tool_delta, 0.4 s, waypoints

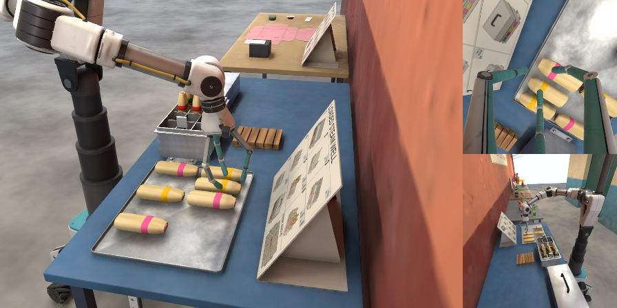R -14 605 949, 17 99 -3, -96 17 22, 60, tips 0 -36 199, 32 18 199, -32 19 200. Base. Camera 689, -1 49 87, 100 1 0

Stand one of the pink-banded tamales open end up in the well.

R517495509501500500501t500500500i501500500m500500500 B500500500
